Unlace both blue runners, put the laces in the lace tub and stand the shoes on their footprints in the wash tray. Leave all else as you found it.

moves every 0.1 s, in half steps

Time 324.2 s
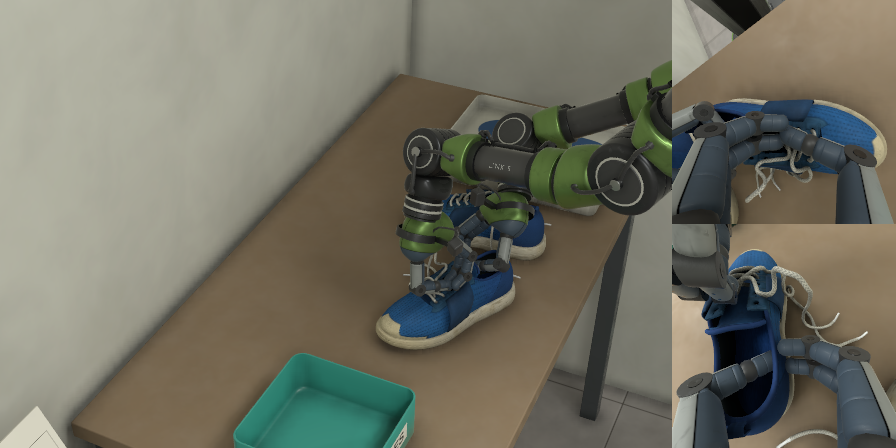C537 R552795612442575468453501588001t500487626i512503628m488507630e646707628 L544789591539592495421531448000t500505626i512495628m488493630e596703548

L494490501t500496498i500503499m500505497
hold
Lt500496498i500504499m500505498
Lt500495497i500505498m500505498
Lt500494497m500506498
Lt500493496i500506497m500506497
Lt500493496i500506497
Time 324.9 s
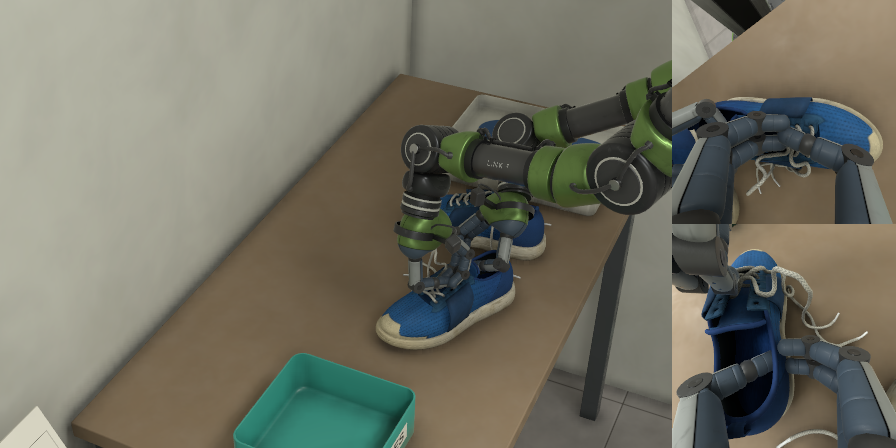C537 R552795612442575468453501588001t500487626i512503628m488507630e646707628 L543787591539592495421531448000t500502626i512497629m488497629e596703548

Lt500492496i500507497m500507496
Lt500494496i500506497m500506496
R500500500500500500500 Lt500497499i500503499m500503499
Lt500502502i500499501m500500501
Lt500503502m500499501
Lt500501501
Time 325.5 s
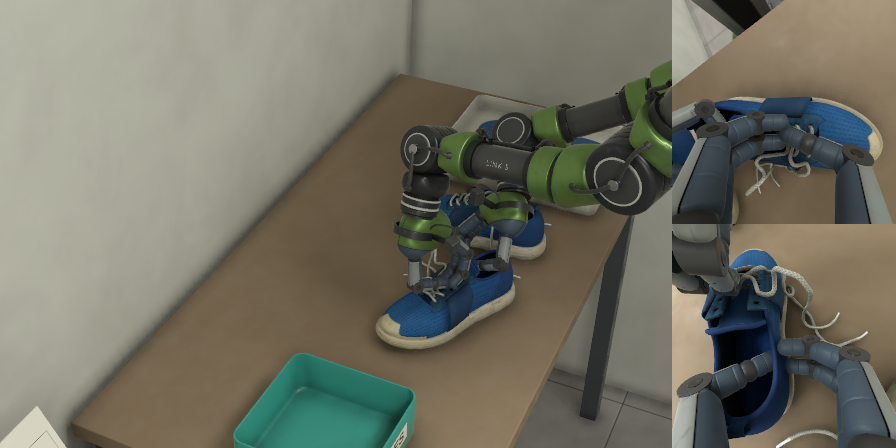C537 R552795612442575467452502588001t500487626i512503628m488507630e646707628 L543787591539592495421531448000t500504628i512496630m488496630e596703548

hold
Lt500496498i500504498m500504498
Lt500490493i500508495m500508494
Lt500486489i500512492m500512492
Lm500512492
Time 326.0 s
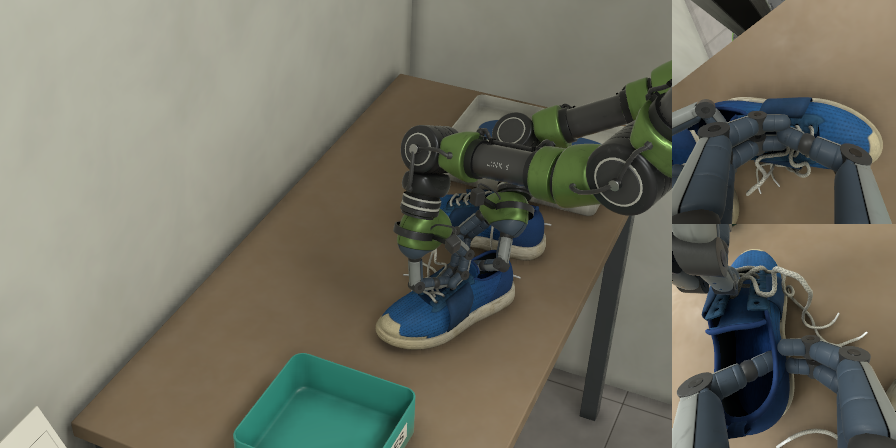C537 R552795612442575468453501588001t500487626i512503629m488507630e647707628 L543787591539592495421531448000t500501625i512498629m488498629e596703548

hold
Lt500490493i500510494
Lm500510494
Lt500499500i500502499m500502499
Lt500502501i500500501m500500501
Lt500503502i500498501m500498501
Lt500491493i500508495m500508495
Lt500487490i500511492m500511492
hold
Lt500489492i500510493m500510493
